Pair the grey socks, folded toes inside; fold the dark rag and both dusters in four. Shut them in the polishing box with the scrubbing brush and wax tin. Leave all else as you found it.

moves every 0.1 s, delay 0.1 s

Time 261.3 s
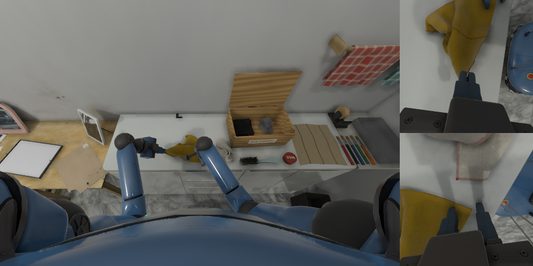C558 R505705330497600506550507413032e548649258 L454683335547585523499526403001e447651247 E500558

R499501500
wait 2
R500501500500500500496 L503501500
L506502500
L507502500
L506502500
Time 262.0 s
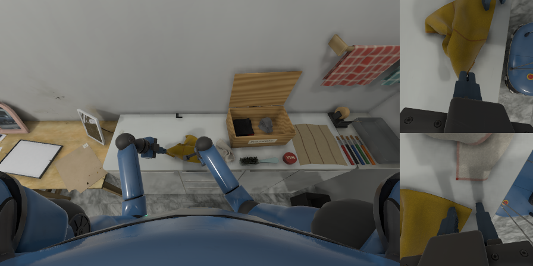C558 R505705330497600506550506413032e548649258 L456683335547585522499526403001e448651247 E500558

R499501501501500501496 L504501500
hold
R499501501500500500496
hold
R499501501500500500496
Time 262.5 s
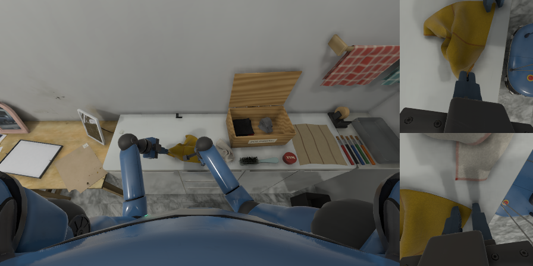C558 R505705330497600506550507413021e548649258 L457684335547585523499526403001e448651246 E500558

hold
R500501500500500500496
hold
R500501500500500500497
hold
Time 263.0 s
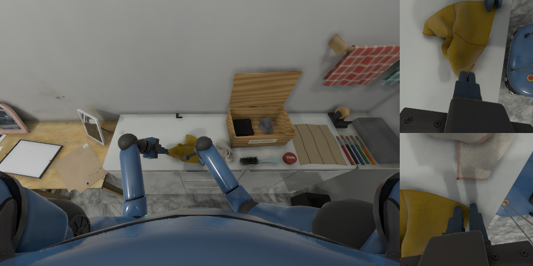C558 R505705330497600506550506413014e548649258 L457684335547585523499526403001e448651246 E500558

R501501499500500500497
hold
R501501499500500500497
hold
R500501500
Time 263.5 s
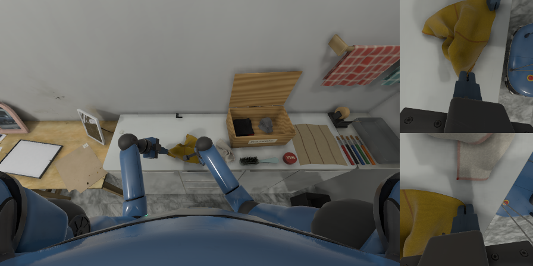C558 R505705330497600506550507413002e548649258 L457684335547585523499526403001e448651246 E500558

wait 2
R500497500501502502500 L499499500
R499492501502505504500 L498497501501500500500
R498484503504507506500 L496494501502500500500
R498477504505509508500 L494492500503500500500
R497473504506510510500 L494489500
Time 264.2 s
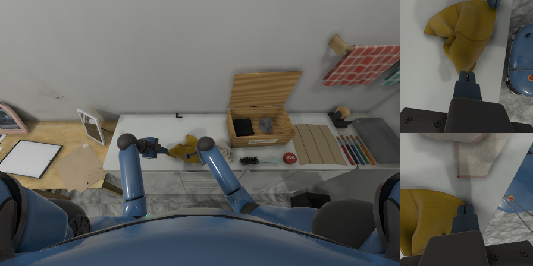C558 R504702330491599510543512411002e549650256 L456683335547585524499527404001e448651246 E500558

R496471504506510510500 L494488501502500500500
R497472505506509510500 L493487503504500500500
R497472506507507511500 L493487502506501500500
R496472506507506511500 L494486502507501500500
R496470507508505511500 L493484503508500500500
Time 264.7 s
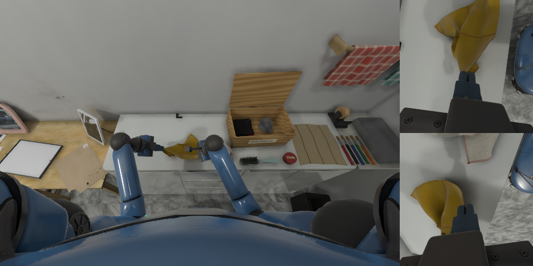C558 R503686333475594524523530407002e553650250 L453676336547583529499534406001e448651246 E500558

R496469507508504511500 L493482503508500500500
R496468507508504511500 L493482503508500500500
R496468507509505512500 L493481503508500500500
R496469506509505511500 L494480503508500500500
R497470504508503508500 L495479502507500500500
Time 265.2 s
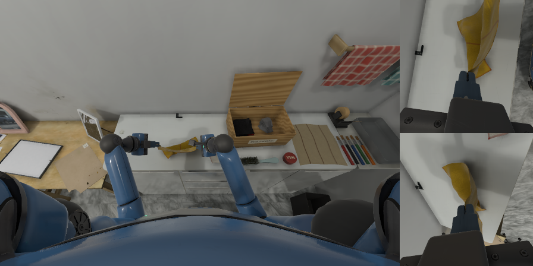C558 R500669337459582541507547412002e555651246 L449666338547578542499548412001e448651245 E500558

R497470503507502506500 L496477502507500499500
R497470503508501503500 L496474502508500499500
R497469502508500501500 L497472502508500500500
R498470502507500500500 L497470502508500500500
R498473502507500500500 L498470502507500500500
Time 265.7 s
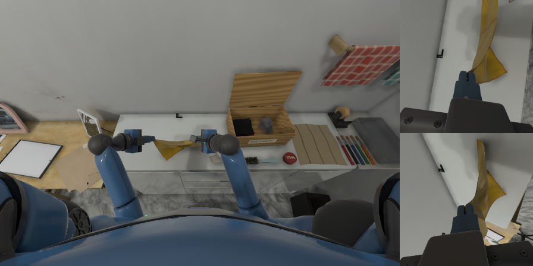C558 R499652339453571553499560420002e556651245 L447653339547571552499560420001e448651245 E500558

R498479501506500500500 L499476502505500500500
R499486501504500500500 L500484501504500500500
R500493500502500500500 L500492500
hold
R500500500
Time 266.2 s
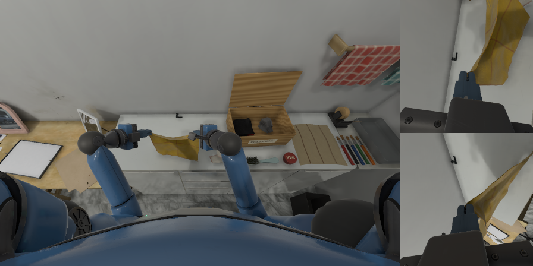C558 R498642339453566559499567426002e555651247 L446642340547566559499567426001e447651248 E500558

hold
hold
hold
hold
hold
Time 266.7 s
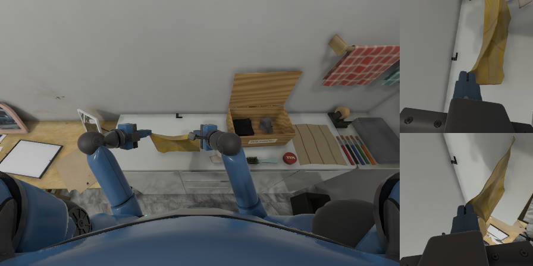C558 R498642339453566559499567426002e555651247 L446642340547566559499567426001e447651248 E500558

hold
hold
hold
hold
hold
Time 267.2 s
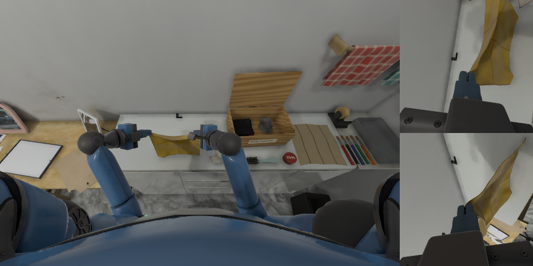C558 R498642339453566559499567425002e555651247 L446642340547566559499567426001e447651248 E500558

hold
hold
hold
hold
hold
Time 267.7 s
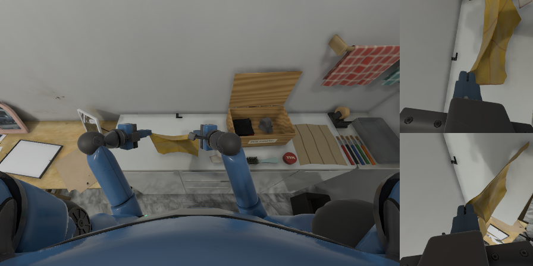C558 R498642339453566559499567425002e555651247 L446642340547566559499567426001e447651248 E500558

hold
hold
hold
hold
hold
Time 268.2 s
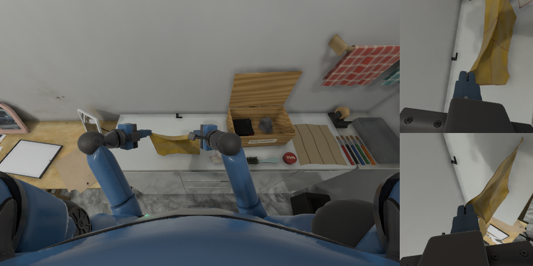C558 R498642339453566559499567425002e555651247 L446642340547566559499567426001e447651248 E500558

hold
hold
hold
hold
hold
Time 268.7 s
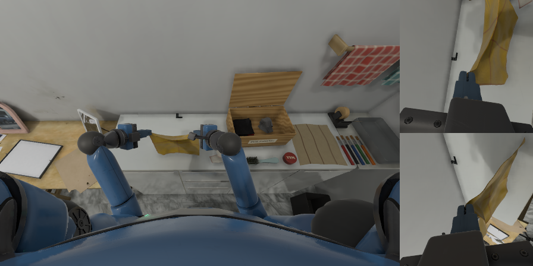C558 R498642339453566559499567425002e555651247 L446642340547566559499567426001e447651248 E500558

hold
hold
hold
hold
hold
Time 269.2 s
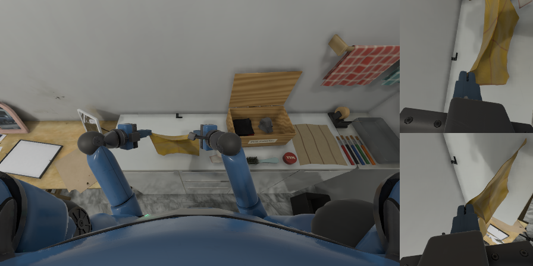C558 R498642339453566559499567425002e555651247 L446642340547566559499567426001e447651248 E500558

hold
hold
hold
hold
hold
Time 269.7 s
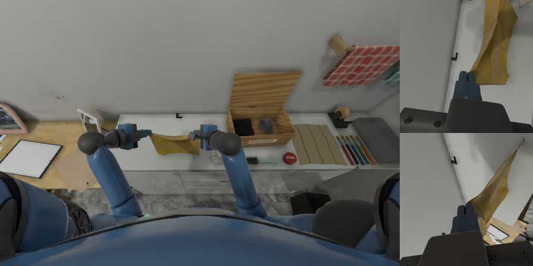C558 R498642339453566559499567425002e555651247 L446642340547566559499567426001e447651248 E500558

hold
hold
hold
R500502498 L499501498
R500504495501500500500 L499504496501500500500
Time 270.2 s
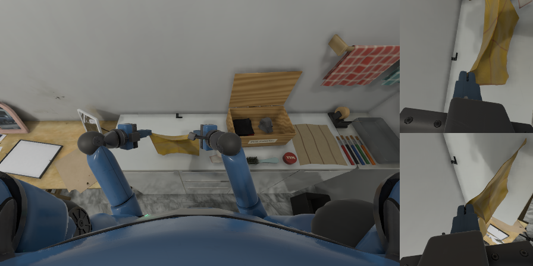C558 R498642339453566559499567426002e555651247 L446642340547566559499567426001e447651248 E500558

R500507492 L499507493
R501509491502500500500 L499510490502500500500
R501511491503500500500 L500512491
R501512494 L500513494501500500500
R501514499498500500500 L499514499498500500500
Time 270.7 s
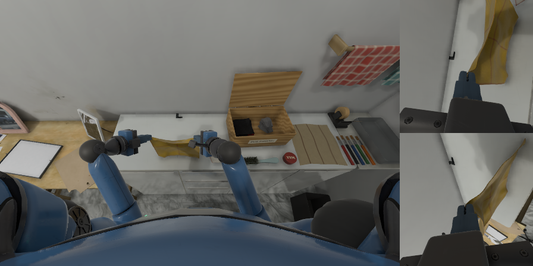C558 R498647335454564561499569428002e558651240 L445647336547564560499569427001e450651241 E500558

R500515504495500500500 L499515503495500500500
R499514507494500500500 L500514507494500500500
R500514509493500500500 L499513510494500500500
R501512513493500500500 L500512513493500500500
R501511515492500500500 L500512515492500500500
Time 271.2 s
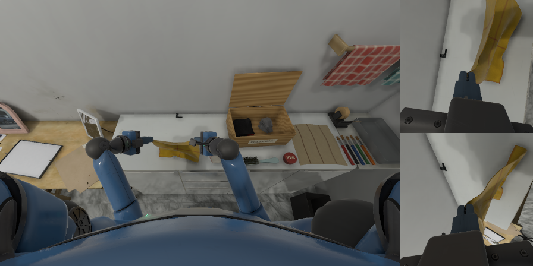C558 R498655338453570555499561421002e558651241 L445655339548570554499561421001e449651243 E500558

R500510517493500500500 L500511517492500500500
R500510519494500500500 L500510519493500500500
R501510520494500500500 L500509519494500500500
R500510519493500500500 L500509518494500500500
R500510518493500499500 L500510518494500501500
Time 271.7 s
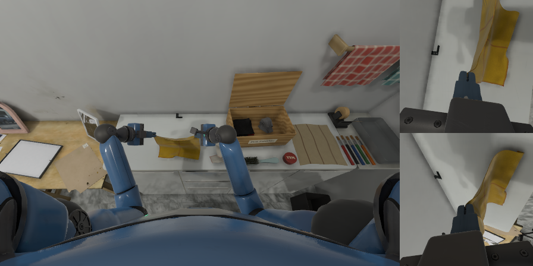C558 R499661348453576545499551414002e553650253 L445661349548576544499550413001e444650254 E500558

R501510517494500500500 L500511518494500501500
R501511517494500500500 L500511518494500500500
R500512518494500500500 L501511518494499500500
R500511518494500500500 L500512517494499500500
R501511517494500500500 L500512517494500500500
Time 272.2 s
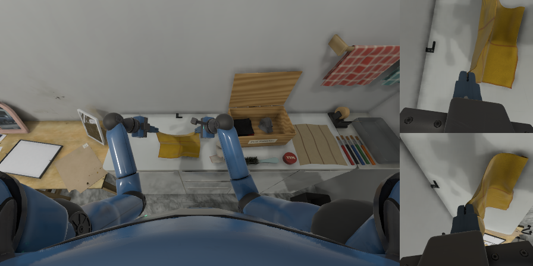C558 R499668359453581535500540408002e549648265 L445667359547581534500539408001e441648266 E500558

R500512516494500500500 L500511516494500500500
R500512516494501500500 L500511516495500500500
R501512515495501500500 L500512515495500501500
R501512514495500500500 L500512514494500501500
R500512514494500500500 L500512514494500500500
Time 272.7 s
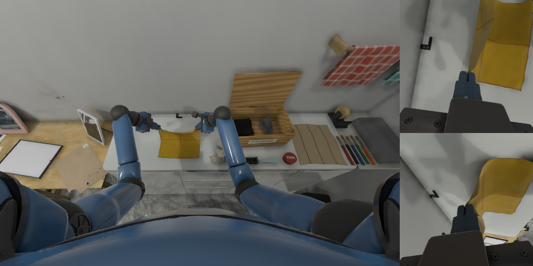C558 R499674367453585526499529404002e547644276 L446674368547585525499529404001e439644277 E500558

R500512514494500500500 L500512513495500500500
R500510510496500500500 L500510510496500500500
R500506506497500500500 L500506507497500500500
R500502503 L500502503
L500500500
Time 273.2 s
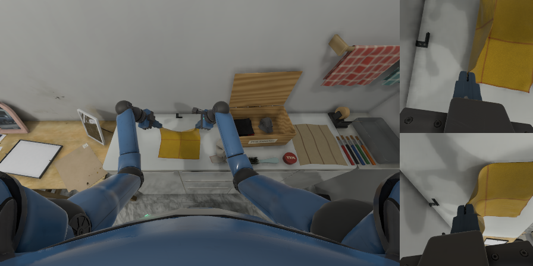C558 R499680373453586519499521402002e546640285 L446680373547586518499521402001e438640286 E500558

hold
hold
hold
hold
R500500497501500499500 L500500498501499501500
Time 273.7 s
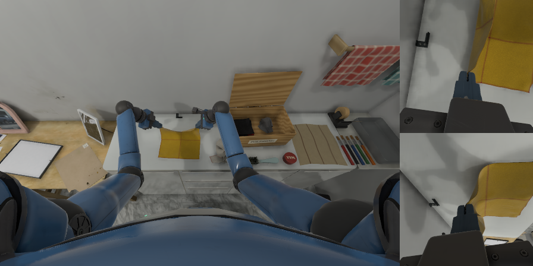C558 R499680373453586519499521402002e546640285 L445680373547586518499521402001e438640286 E500558

R501500493503500499500 L500499495503499501500
R501500488505500499500 L501499491504500501500
R500500484505501498500 L501499487505500502500
R500499483506501498500 L500499486506499502500
R500500484507500499500 L500500486507499501500
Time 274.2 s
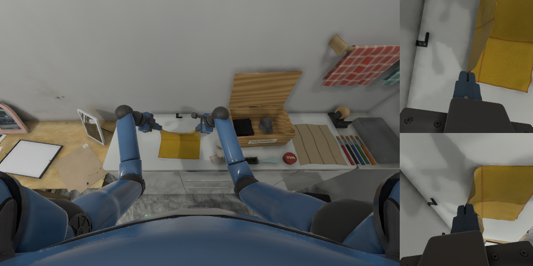C558 R499680368456586526499528404002e546643278 L446679369545586525499528404001e439643280 E500558

R500502484507500500500 L500502485507500501500
R499503483507500500500 L500504483507500500500
R500505483507500500500 L500505483507500500500
R500506483507500500500 L500505483507500500500
R500506484507500500500 L500506484507500500500
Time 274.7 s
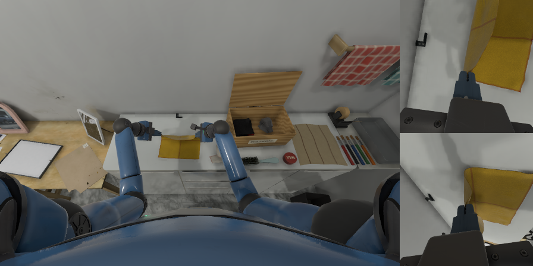C558 R499681359456582537499541409002e549648264 L446681360544582536499541409001e442648265 E500558

R500507485507500500500 L500508484507500500500
R499508486507500500500 L500508486507500500500
R500509487506500500500 L500509487506500500500
R500510487506500500500 L500510487506500500500
R499511488506500500500 L501511488506500500500
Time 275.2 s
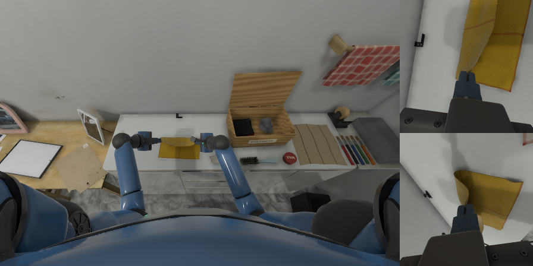C558 R499686351457577547499552415002e554650251 L446686352544577546499552414001e446650252 E500558

R500511489506500500500 L500511489506500500500
R500511489506500500500 L500511489506500500500
R500511490505500500500 L500511490505500500500
R500510491504500500500 L500510491504500500500
R500510491503500500500 L501509491503500500500
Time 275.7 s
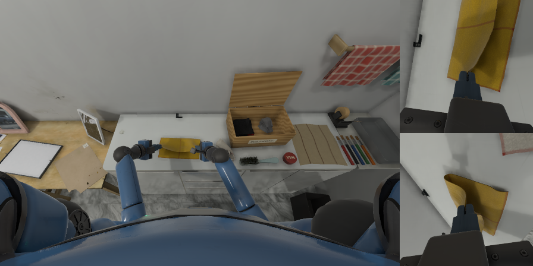C558 R499692345457572555499561421002e558651241 L446692347544572554499561420001e449651241 E500558

R500509492503500500500 L500509492503500500500
R500509493504500500500 L500510493504500500500
R499509493504500500500 L500509493504500500500
R500509493503500500500 L500509493503500500500
R500508495502500500500 L500508495502500500500
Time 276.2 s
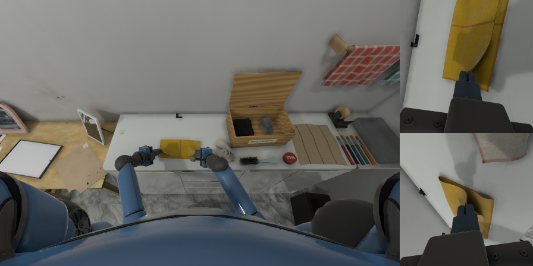C558 R498697341457568559500566425002e560650236 L446697342544568559499566425001e452650236 E500558

R500507496 L500507496
R500506496 L500506496
R500505497 L500505497
R500504498 L500503499
L500502499
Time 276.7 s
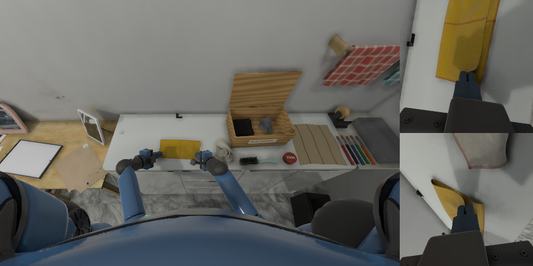C558 R498701339457567560499567425002e562650234 L446701340544567560500567425001e453650234 E500558

L500500500
hold
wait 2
R500499499 L500500499
R500499498 L500500497
R500499496 L499499496
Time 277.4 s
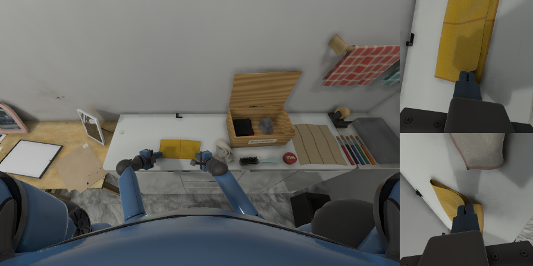C558 R498701338457567560499567425002e562650234 L446701340544567560499567425001e453650233 E500558

R500499495 L499499495
R499499495 L499500494
R499499496 L500500494
R500499496501500500500 L500499496
L500500497501501499500
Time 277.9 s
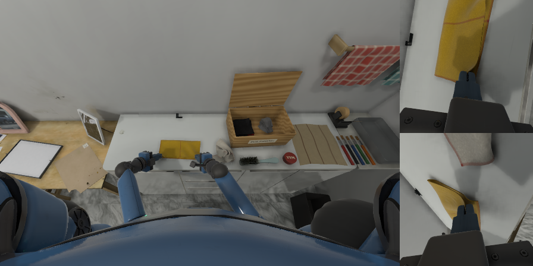C558 R498701336457567560499567426002e563650232 L445701337544567560499567425001e454650232 E500558

R500500498
L500500500500500500500
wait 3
R500500500500500500511 L500499500500500500511
hold
hold
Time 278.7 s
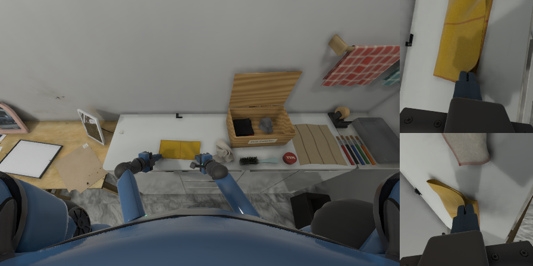C558 R498701335457567561499567426002e563650231 L445701337545567560499567426001e455650231 E500558

hold
hold
hold
hold
hold
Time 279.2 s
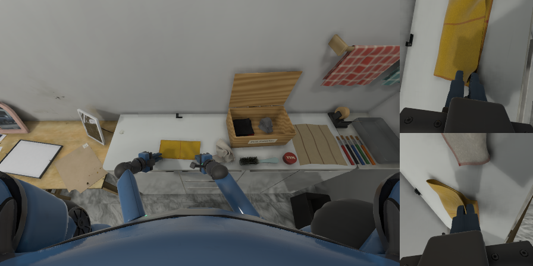C558 R498701335457567561499567426010e563650231 L445701337545567560499567426012e455650231 E500558

hold
hold
R501499499 L498500498
R503499497499499500500 L497500496499500500500
R505499495498499500500 L495499495498500500500
R507498494497500500500 L493497494497499500500
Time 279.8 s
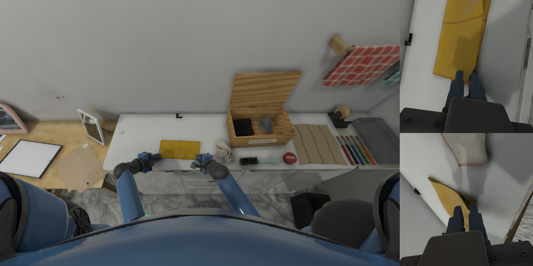C558 R499700334456567560500566425013e564650231 L444701336545567559499566425012e455650231 E500558

R508495494496501500500 L491495494496499501500
R510493494495501499500 L490494494496499502500
R511491495495501498500 L489490495495499502500
R511489496495501498500 L490489496494498501500
R508489498497498495500 L492491499493494500500
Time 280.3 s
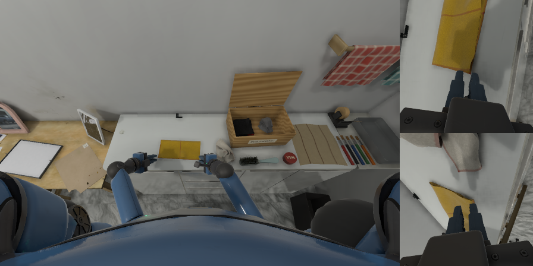C558 R504697331458573555500560420013e564649228 L439697333542573554500560420012e455650232 E500558

R506491501499494492500 L495494501491490499500
R505489503500492492500 L496494502490488499500
R506487503500492492500 L496493503490488499500
R506485503500492491500 L496492505490488498500
R507483504500491491500 L495492506490487498500
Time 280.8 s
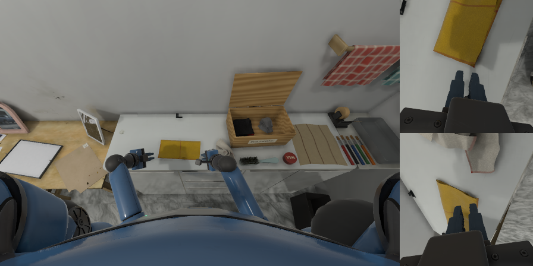C558 R508690332463579549518557420013e562650230 L436693334533581548517545412012e454650234 E500558

R507482506500491491500 L495492506490487499500
R508481507500492491500 L496492506490488499500
R509481507499492491500 L497493506490488498500
R509481507500492491500 L497493507491488498500
R510483507500492491500 L497495507491488498500
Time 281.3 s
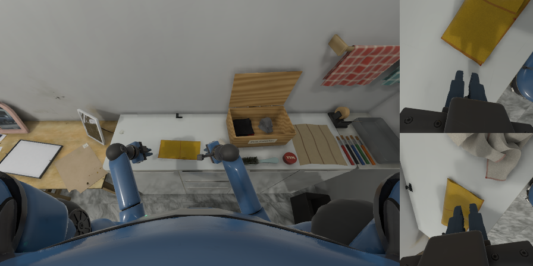C558 R512680335470585543540552425013e559651237 L434689337525589539540527412012e450651241 E500558

R511484507500492492500 L498496506490488498500
R511486507500491492500 L499497506491487499500
R511488506500489492500 L499499505492487499500
R512489506500488492500 L500500505492487499500
R514490507501487492500 L500500505493486499500
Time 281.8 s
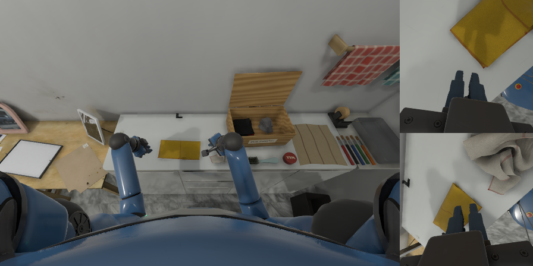C558 R518672339476589538561545435013e556651245 L433688340519594529561512422012e447651249 E500558

R515491507501486493500 L501501504494485499500
R516491507500486493500 L502500504494485499500
R518491507500487492500 L502500505494486499500
R520492508501487492500 L503500505494486499500
R522492509501486493500 L503501505494486500500
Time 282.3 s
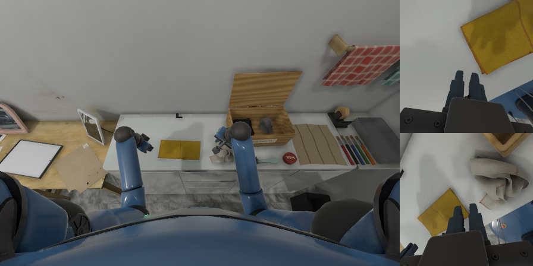C558 R527667343479592533581535454013e554650253 L434688343514597522580502441012e446650254 E500558

R523492509501486493500 L504501505494486500500
R524492509500486492500 L504501505494485499500
R524492509500487492500 L505500505494485499500
R525493510501487493500 L505501504494486499500
R527494510501486493500 L506501505494486499500
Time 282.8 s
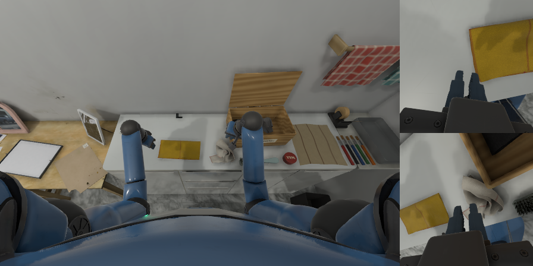C558 R540663348484594530595523478013e555649261 L436688346510599514594496466012e445649261 E500558

R528493510501486492500 L506502505494485499500
R527494510501487493500 L506501505494486499500
R522495509500490494500 L505501503495489500500
R515497506500493496500 L504501502497493500500
R508498502500496498500 L502501501
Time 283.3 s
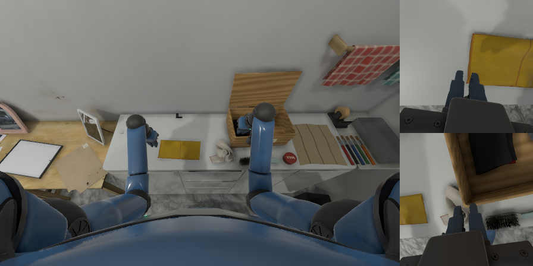C558 R554660353489596527599512501013e557647269 L439689348508600506599492490012e445648267 E500558

L500500500500499500500
hold
hold
L502501501499500500522
L504504502499499500500
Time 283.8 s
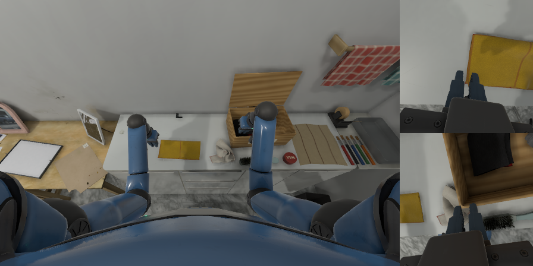C558 R555660353489596527599511503013e558647270 L439690348508600505599492492012e445647268 E500558

L506507503499499500500
L507510503498499500500
L507511504498498500500
L507511503498498500500
L505512502498498501500
